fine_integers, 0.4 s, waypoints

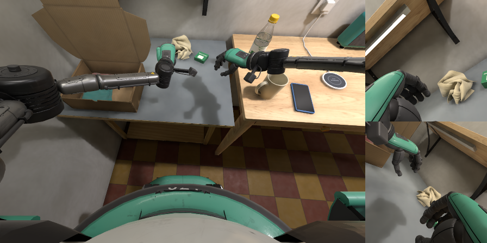R 607 -165 101, 28 28 -92, 65 65 39, 20, tips 15 30 125, 21 64 126, 4 64 125, -13 65 121, -28 67 109. L 684 50 100, 62 0 -79, -79 0 -62, 44, tips 15 -17 125, 21 -76 125, 4 -76 125, -13 -77 122, -27 -78 110. Base. Head 0 55. Camera 130 0 542, 45 0 -89, 0 -100 0
60653,-16469,10101,11261,27114,5549,1980,1489,2950,12478,2070,6434,12554,433,6427,12509,-1282,6462,12141,-2769,6689,10917,68446,5044,9986,-18420,18354,-6336,4397,1516,-1729,12461,2105,-7626,12547,377,-7627,12530,-1269,-7692,12163,-2722,-7850,10959,0,0,0,12,9592

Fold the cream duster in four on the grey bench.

57581,-16502,10182,11427,27042,5518,2017,1486,2961,12478,2080,6470,12538,428,6459,12496,-1283,6394,12162,-2719,6724,10910,68364,5085,10066,-18416,18348,-6338,4440,1529,-1685,12456,2102,-7610,12544,381,-7658,12528,-1266,-7698,12160,-2714,-7793,10955,2816,4,-2,12,9588
